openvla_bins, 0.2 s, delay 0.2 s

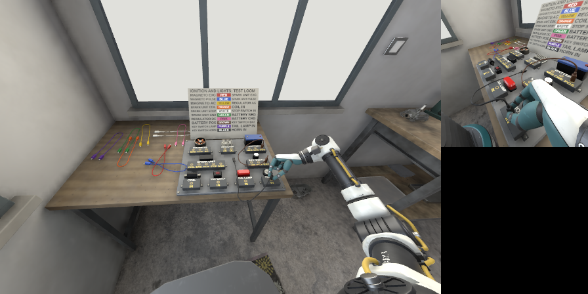R 233 128 655, -51 85 11, -71 -49 51, 0, tips 16 36 124, 16 59 126, 7 44 64, -10 43 57, -22 42 51. Base. Camera 594, 3 -74 -68

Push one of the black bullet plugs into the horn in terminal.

130 128 129 131 126 131 0 128 128 128 128 128 128 128 128 128 127 128 127 128 129 127 128 128 128
